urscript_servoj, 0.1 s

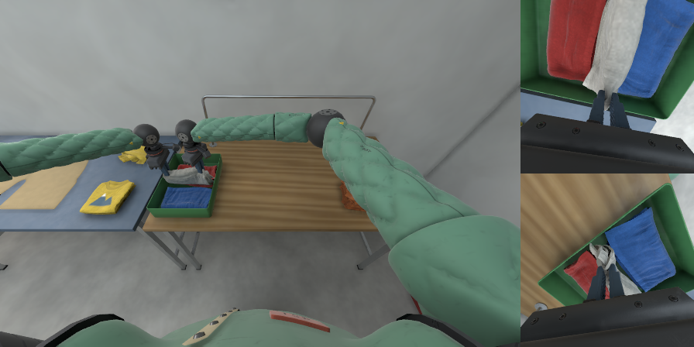R joints 82 0 -97 81 -98 82 -165, 722 284 148, 0 0 -100, -92 39 0, 8. L joints 83 66 -101 105 -98 74 -48, 721 450 130, 1 0 -100, -100 -3 -1, 11. Torso joints 772. Base. Head 0 46. Camera 146 8 731, 69 0 -73, 0 -100 1
servoj([1.4280, -0.0020, -1.6920, 1.4095, -1.7022, 1.4280, -2.8861]) # right
rq_move(236) # right
servoj([1.4537, 1.1597, -1.7559, 1.8351, -1.7092, 1.2926, -0.8408]) # left
rq_move(229) # left
set_torso([0.772])
set_base([0.000, 0.000, 0.0000])
set_head([-0.0002, 0.8026])

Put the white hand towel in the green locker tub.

servoj([1.4234, 0.0038, -1.7022, 1.4550, -1.7113, 1.4237, -2.8793]) # right
rq_move(243) # right
servoj([1.4410, 1.1846, -1.7575, 1.8738, -1.7250, 1.2863, -0.8211]) # left
rq_move(237) # left
set_base([0.000, 0.000, 0.0005])
